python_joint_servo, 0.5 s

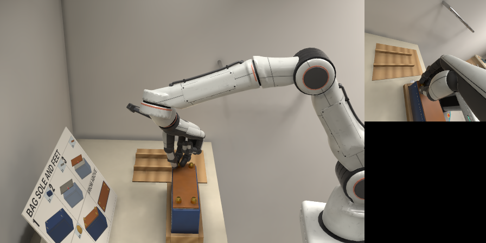R joints -4 26 87 -65 109 95, 600 -85 141, 2 -1 -100, -49 -87 0, 5, tips 21 53 176, 33 79 178, 8 79 177, -14 58 84, -30 58 76. Torso joints 435. Base. Camera 431 1058 862, 12 -89 -45, -99 -16 4
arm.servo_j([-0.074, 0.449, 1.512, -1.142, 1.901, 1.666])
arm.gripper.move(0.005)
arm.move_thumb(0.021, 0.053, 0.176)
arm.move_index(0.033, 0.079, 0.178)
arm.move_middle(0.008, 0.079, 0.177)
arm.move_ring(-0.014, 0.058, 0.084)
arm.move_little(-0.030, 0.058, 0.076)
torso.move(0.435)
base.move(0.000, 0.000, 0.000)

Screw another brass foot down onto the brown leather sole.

arm.servo_j([-0.088, 0.372, 1.620, -1.134, 1.729, 1.597])
arm.gripper.move(0.018)
arm.move_thumb(0.022, 0.046, 0.177)
arm.move_index(0.034, 0.086, 0.178)
arm.move_middle(0.009, 0.086, 0.178)
arm.move_ring(-0.014, 0.056, 0.091)
arm.move_little(-0.030, 0.056, 0.082)
